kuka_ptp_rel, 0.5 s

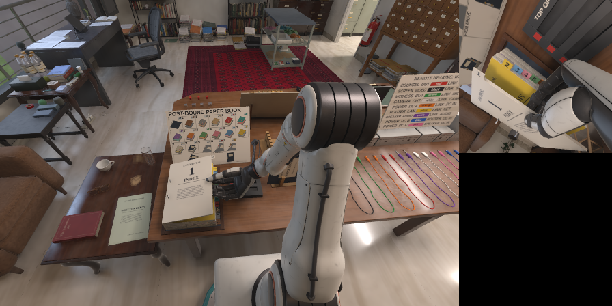R joints 7 25 130 51 61 10, 494 191 113, 3 99 -12, 9 -12 -99, 4, tips 22 52 177, 30 77 178, 6 76 178, -18 73 173, -39 75 155. Torso joints 504. Base. Camera 21 150 802, 68 -5 -73, -8 -100 0

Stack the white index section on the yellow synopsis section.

PTP_REL {A1 -10.23, A2 -9.18, A3 0.67, A4 -15.54, A5 -15.68, A6 31.06}
GRIP(15.2)
SET_thumb({thumb_x 0.2, thumb_y -5.7, thumb_z 0.3})
SET_index({index_x 0.2, index_y 9.6, index_z 0.3})
SET_middle({middle_x -0.1, middle_y 8.6, middle_z 0.2})
SET_ring({ring_x -0.3, ring_y 11.6, ring_z 0.2})
SET_little({little_x 0.1, little_y 10.2, little_z 0.0})
